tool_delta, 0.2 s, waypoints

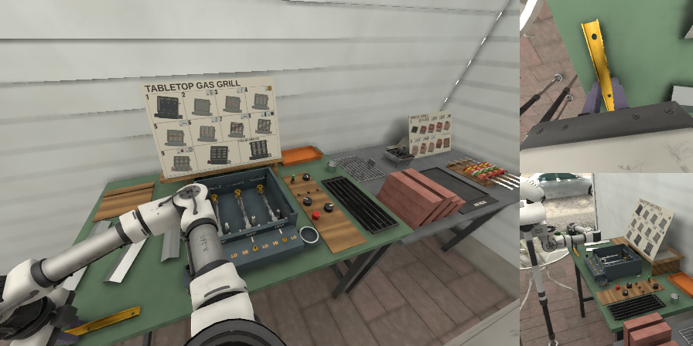R -464 579 96, -1 100 1, -32 -1 95, 19. Base. Head -19 38. Camera 1443, 0 62 79, 100 0 0

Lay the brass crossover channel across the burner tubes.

R500500485500500500481 B500500500
